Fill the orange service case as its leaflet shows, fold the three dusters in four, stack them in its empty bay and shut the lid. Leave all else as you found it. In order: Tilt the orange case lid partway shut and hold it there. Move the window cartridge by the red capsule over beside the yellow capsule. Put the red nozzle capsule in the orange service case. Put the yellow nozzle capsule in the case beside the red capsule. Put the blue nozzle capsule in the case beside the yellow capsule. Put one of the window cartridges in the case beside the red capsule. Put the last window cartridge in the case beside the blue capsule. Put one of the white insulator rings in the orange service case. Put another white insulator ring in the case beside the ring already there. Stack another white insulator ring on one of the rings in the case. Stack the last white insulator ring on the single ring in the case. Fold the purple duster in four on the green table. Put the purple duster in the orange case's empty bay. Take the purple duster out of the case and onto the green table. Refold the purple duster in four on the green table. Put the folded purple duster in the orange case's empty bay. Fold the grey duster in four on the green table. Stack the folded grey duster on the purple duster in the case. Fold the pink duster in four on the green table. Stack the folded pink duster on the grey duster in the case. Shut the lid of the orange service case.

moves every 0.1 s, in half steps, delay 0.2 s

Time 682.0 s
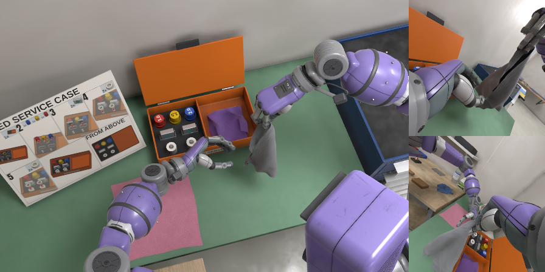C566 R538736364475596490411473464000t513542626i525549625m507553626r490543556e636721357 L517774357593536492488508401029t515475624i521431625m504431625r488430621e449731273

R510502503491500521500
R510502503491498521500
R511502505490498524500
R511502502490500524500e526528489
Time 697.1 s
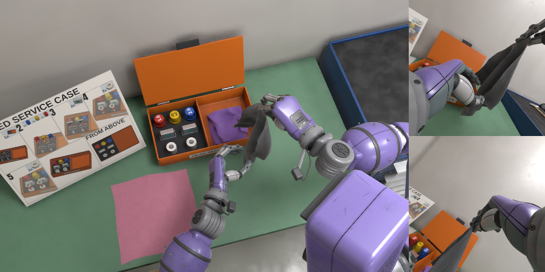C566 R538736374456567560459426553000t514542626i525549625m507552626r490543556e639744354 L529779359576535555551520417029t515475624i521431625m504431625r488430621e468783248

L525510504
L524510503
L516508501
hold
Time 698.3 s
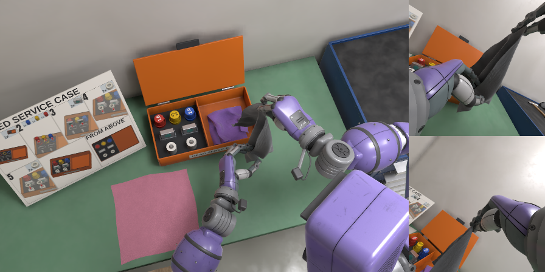C566 R538736374456567560459426553000t514542626i525549625m507552626r490543556e639744354 L534781360576535555551520417027t515474624i521432625m504432625r488431621e473788250

Lt500497500i500505500m500505500r500504500
Li500505500m500505500r500504500
Lt500497500i500505500m500505500r500504500
Lt500497500i500505500m500505500r500504500
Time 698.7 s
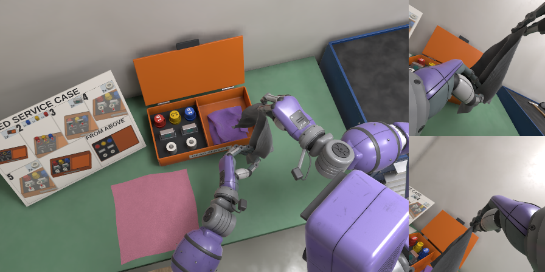C566 R538736374456567560459426553000t514542626i525549625m507552626r490543556e639744354 L534781360576535555551520417016t515470624i521439625m504440625r488437621e473788250

Lt500497500i500505500m500505500r500504500
Lt500497500i500505500m500505500r500504500
Lt500497500i500505500m500505500r500504500
Lt500497500i500505500m500505500r500504500
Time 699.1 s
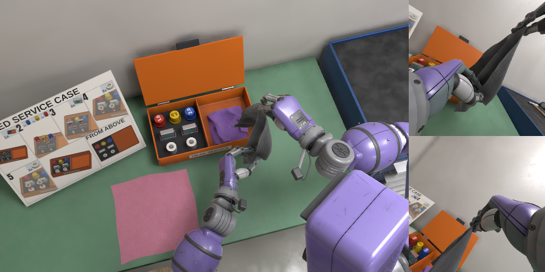C566 R538736374456567560459426553000t514542626i525549625m507552626r490543556e639744354 L534781360576535555551520417007t515467624i521444626m504445625r488442621e473788250

Lt500496501i500506500m500505500r500504500
Li500506499m500505500r500505500
Lt499495500i500502499m500501500r500505500
Lt500493500i500504499m500503500r500505500
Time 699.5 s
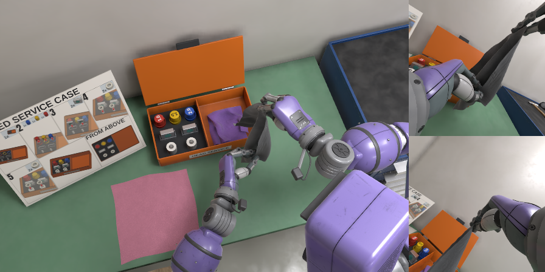C566 R538736374456567560459426553000t514542626i525549625m507552626r490543556e639744354 L534781360576535555551520417000t515464625i521450625m504452626r488447621e473788250

Lt500492499r500505500
Lm500501500
Lt501488496i499507497m500503498
Lt502483494i498511496m500505497
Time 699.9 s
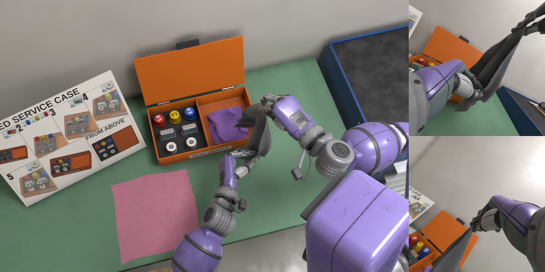C566 R538736374456567560459426553000t514542626i525549625m507552626r490543556e639744354 L534781360576535555551520417000t515462626i522450626m504452626r487453622e473788250

Lt502480492i498513495m501506497
hold
Lm501505497
hold
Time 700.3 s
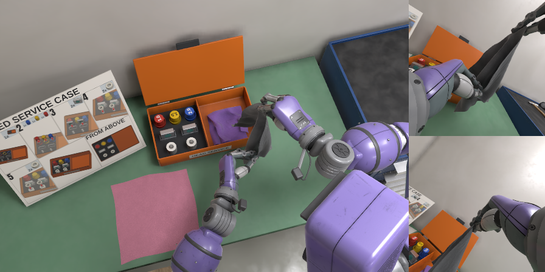C566 R538736374456567560459426553000t514542626i525549625m507552626r490543556e639744354 L534781360576535555551520417000t515461625i522451625m504453626r488453622e473788250

hold
hold
hold
hold
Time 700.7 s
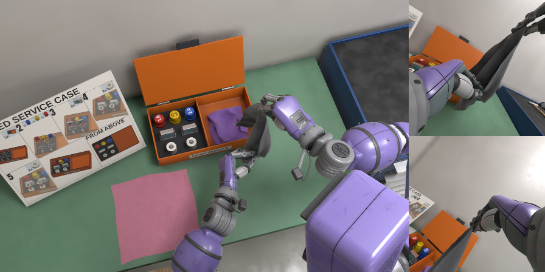C566 R538736374456567560459426553000t514542626i525549625m507552626r490543556e639744354 L534781360576535555551520417000t515461625i522451625m504453625r488453622e473788250

hold
hold
hold
hold
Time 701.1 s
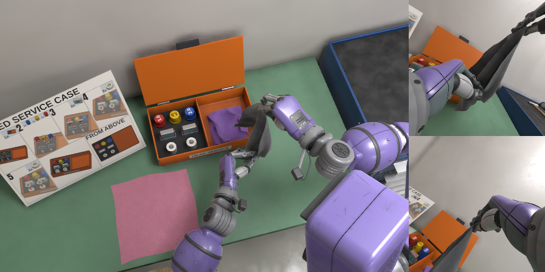C566 R538736374456567560459426553000t514542626i525549625m507552626r490543556e639744354 L534781360576535555551520417000t515461625i522451625m504453625r488453622e473788250

hold
hold
hold
hold
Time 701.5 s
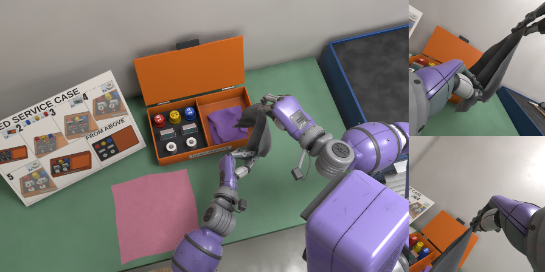C566 R538736374456567560459426553000t514542626i525549625m507552626r490543556e639744354 L534781360576535555551520417000t515461625i522451625m504453625r488453622e473788250

hold
hold
hold
hold
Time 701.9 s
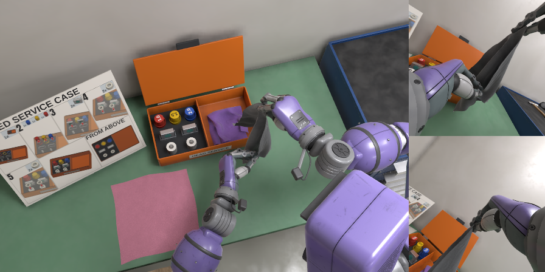C566 R538736374456567560459426553000t514542626i525549625m507552626r490543556e639744354 L534781360576535555551520417000t515461625i522451625m504453625r488453622e473788250

hold
hold
hold
hold
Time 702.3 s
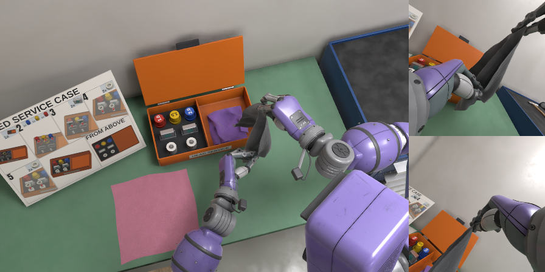C566 R538736374456567560459426553000t514542626i525549625m507552626r490543556e639744354 L534781360576535555551520417000t515461625i522451625m504453625r488453622e473788250

hold
hold
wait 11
R500500500496502498500 L492498499498500504500
R502500499493504497500 L483498497497500510500
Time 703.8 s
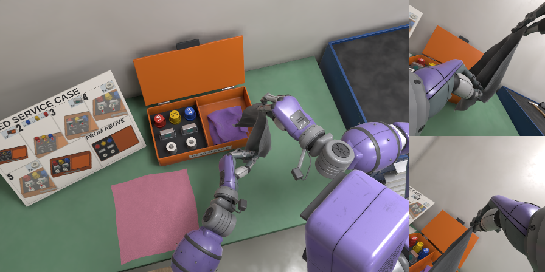C566 R538736374456567560459426553000t514542626i525549625m507552626r490543556e639744354 L534781360576535555551520417000t515461625i522451625m504453625r488453622e473788250

R500498500493504497500 L478496496495500511500
R501500502492504496500 L477494495494500512500
R503500500492504496500 L474492494493500515500
R503502500492506496500 L472492495493502517500e460456506
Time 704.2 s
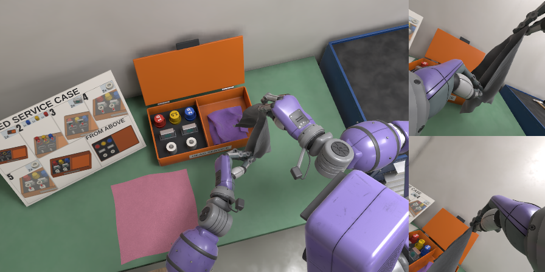C566 R539736374459571557459430559000t514542626i525549625m507552626r490543556e637743355 L529780359572543554550521416000t515461625i522451625m504453625r488453622e468783250

R503502500489506495500 L469492495492502516500e459450507
R504502502488506494500 L467490494490502517500
R504502502488508494500 L467488494491502519500
R504502502489508495500 L465486495491502521500
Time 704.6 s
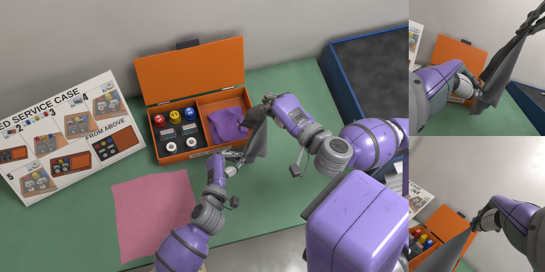C566 R539736374464576553459435565000t514542626i525549625m507552626r490543556e635741356 L523779358568553550546522414000t515461625i522451625m504453625r488453621e460774251

R501506502488508494500 L466486497491502521500
R503508500488508494500 L464482498489500522500
R504508502485508493500 L464480498489500522500
R504508502485508493500 L464480498489502522500
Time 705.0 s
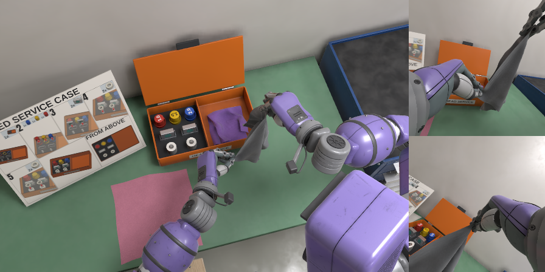C566 R540738374470582549461443572000t514542626i525549625m507552626r490543556e631740358 L515776357559567546542523412000t515460625i522451625m504453625r488453621e454764253

R504510502487508492500e486488505 L466478500489502522500
R504512502488508494500e488490504 L467478501487502524500
R504514502487508495500e488494504 L470476502487502524500
R504514502485510493500 L471476504487502524500
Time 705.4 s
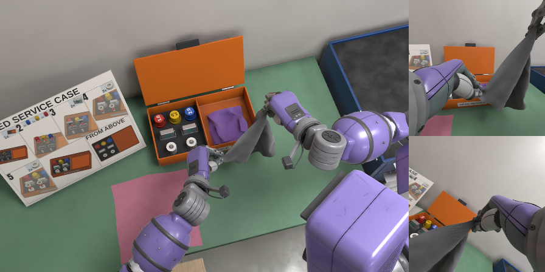C566 R541740374477588542463452579000t514542626i525549625m507552626r490543556e628738358 L507772357547579539538522410000t515460625i522451625m504453625r488453621e450755255

R504514502487508492500 L475474506489502522500
R504516502487508492500 L477474506489502522500
R504518502487508495500 L480474507489502522500
R504518502487508495500 L480474507489500522500
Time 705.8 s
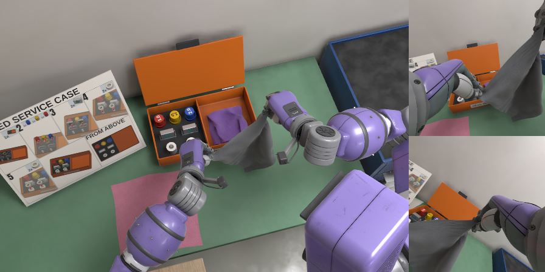C566 R542744374484593534466462586000t514542626i525549625m507552626r490543556e625738359 L501768357533589532533521408000t515460625i522451625m504453625r488453621e449750261

R503518500488508494500e493496500 L484476509491500521500
R504520502488508494500e496490501 L485478510491502521500
R504520502488506494500e498488501 L488478511489502520500
R504522502488506494500e500490503 L491480509490500517500
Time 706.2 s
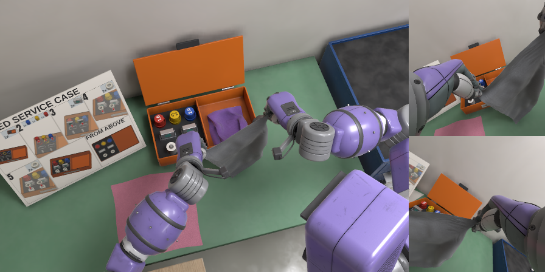C566 R543749375490596525470473592000t514542626i525549625m507552626r490543556e624737359 L496762359517596524528518406000t515460625i522451625m504453625r488453621e450745267

R502516503489506495500e498488501 L494478509493500517500
R501516502490506497500e498490501 L496482508493502517500
R503516500492506496500e498488501 L497484510493502515500
R503516500492504496500e501490502 L499486508492500513500
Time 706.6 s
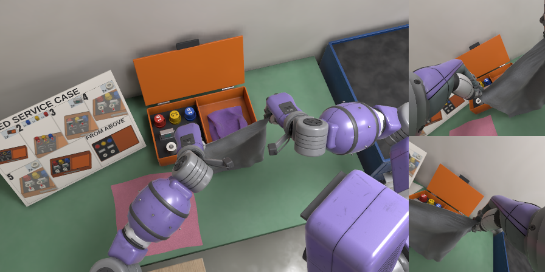C566 R544752375494598519473480594000t514542626i525549625m507552626r490543556e623735360 L495759360506598518526516405000t515460625i522451625m504453625r488453621e451742274

R503514500493504497500e503488500 L499486508495500513500
R502512503493504497500e503490500 L500488507495502511500
R501506502e500494500
Re500498500
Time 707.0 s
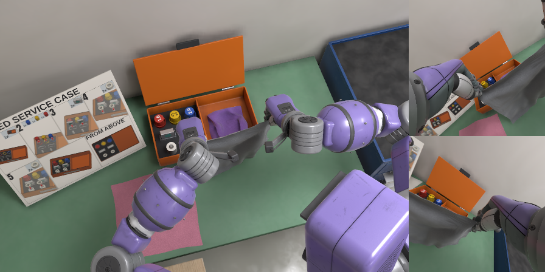C566 R545755375497599514476486596000t514542626i525549625m507552626r490543556e624732360 L494756362498599514524514404000t515460625i522451625m504453625r488453621e453739280

hold
hold
hold
hold
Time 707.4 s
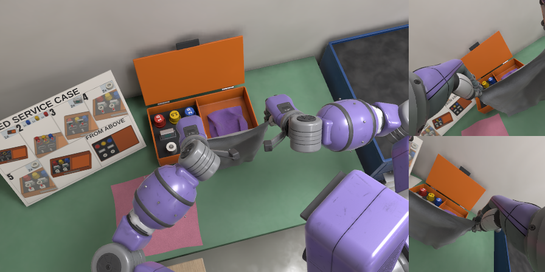C566 R545755375497599513476487596000t514542626i525549625m507552626r490543556e624732360 L494756362497599514523514404000t515460625i522451625m504453625r488453621e453739280

hold
hold
hold
hold
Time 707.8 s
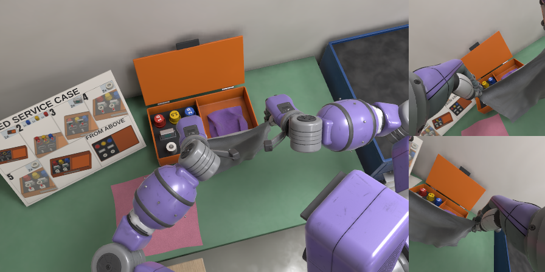C566 R545755375497599513476487596000t514542626i525549625m507552626r490543556e624732360 L494756362497599514523514404000t515460625i522451625m504453625r488453621e453739280

hold
hold
hold
hold
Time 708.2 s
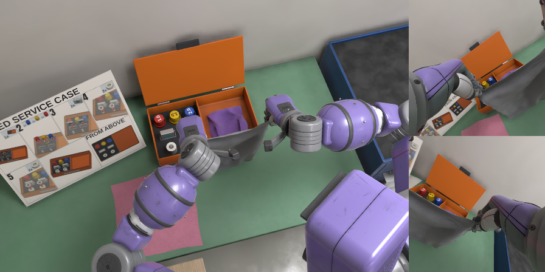C566 R545755375497599513476487596000t514542626i525549625m507552626r490543556e624732360 L494756362497599514523514404000t515460625i522451625m504453625r488453621e453739280

hold
hold
hold
hold
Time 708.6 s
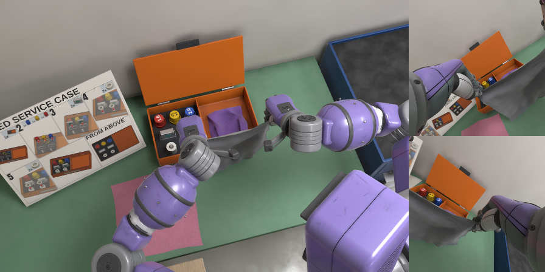C566 R545755375497599513476487596000t514542626i525549625m507552626r490543556e624732360 L494756362497599514523514404000t515460625i522451625m504453625r488453621e453739280

hold
hold
hold
hold
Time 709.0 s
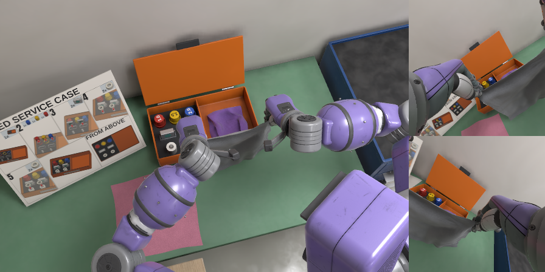C566 R545755375497599513476487596000t514542626i525549625m507552626r490543556e624732360 L494756362497599514523514404000t515460625i522451625m504453625r488453621e453739280

hold
hold
hold
hold
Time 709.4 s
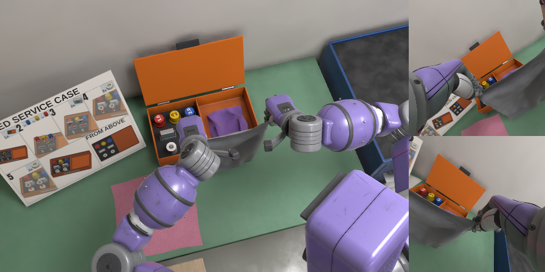C566 R545755375497599513476487596000t514542626i525549625m507552626r490543556e624732360 L494756362497599514523514404000t515460625i522451625m504453625r488453621e453739280

hold
hold
hold
hold
